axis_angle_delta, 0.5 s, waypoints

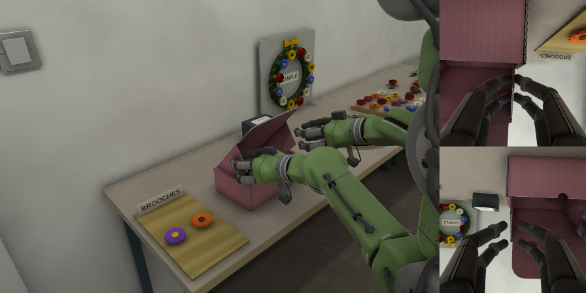R 444 -102 145, 94 0 -34, -2 100 -6, 16, tips 18 -16 146, 18 16 146, -18 16 147, -18 -16 146. L 497 88 112, 95 1 -32, -1 100 -2, 0, tips 19 7 146, 18 -7 146, -18 -7 146, -18 7 146. Base. Camera -17 548 516, 71 -55 -45, -64 -76 -8

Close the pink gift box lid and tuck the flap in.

right position: -3.0 3.7 6.3; rotation: -0.81 0.24 0.53 48.1; gripper: 1.6; thumb: 0.0 0.0 0.0; index: 0.0 0.0 0.0; middle: 0.0 0.0 0.0; ring: 0.0 0.0 0.0
left position: 0.0 0.0 0.0; rotation: -0.80 -0.55 0.24 0.2; thumb: 0.0 -0.9 -0.4; index: 0.0 1.1 -0.5; middle: 0.0 1.5 -0.7; ring: 0.0 -1.5 -0.7
base: 0.0 0.0 0.0
